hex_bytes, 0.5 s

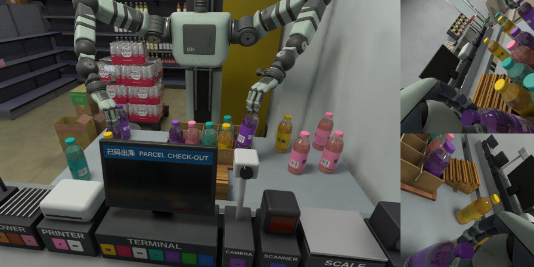R -314 370 730, 0 100 0, 69 1 -73, 19, tips 13 24 104, 18 53 105, 3 56 105, -10 49 102. L 181 307 710, -19 96 -20, 70 27 66, 19, tips 13 -23 104, 17 -52 106, 4 -56 105, -10 -48 102. Base. Camera 468, 0 49 87, 100 0 0

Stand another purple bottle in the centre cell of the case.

80080C7337EA7EB801F3E8047F78047FB7FE7FF8008008008008008008257A987C6FE80781EF39800800800800800800800800800800800800800800800
